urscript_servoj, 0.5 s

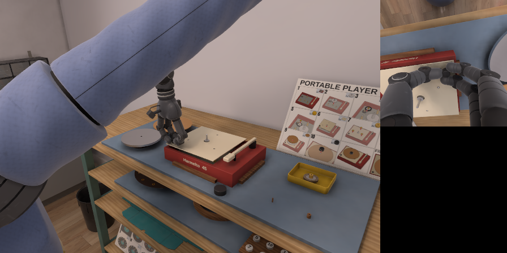R joints 124 22 -117 121 -66 14 108, 647 -39 80, 10 -4 -99, 22 97 -2, 0, tips 0 -13 158, 15 14 159, -15 4 159. Torso joints 569. Base. Camera 29 -657 506, 69 61 -39, 65 -76 -3
servoj([2.1557, 0.3756, -2.0427, 2.1073, -1.1524, 0.2487, 1.8915])
rq_move(255)
set_thumb([0.000, -0.013, 0.158])
set_index([0.015, 0.014, 0.159])
set_middle([-0.015, 0.004, 0.159])
set_torso([0.569])
set_base([0.000, 0.000, 0.0000])

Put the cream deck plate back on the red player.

servoj([2.1499, 0.3746, -2.0458, 2.1110, -1.1537, 0.2366, 1.8941])
set_thumb([0.000, 0.000, 0.149])
set_index([0.015, 0.001, 0.153])
set_middle([-0.015, 0.001, 0.158])
set_base([0.000, 0.000, -0.0002])
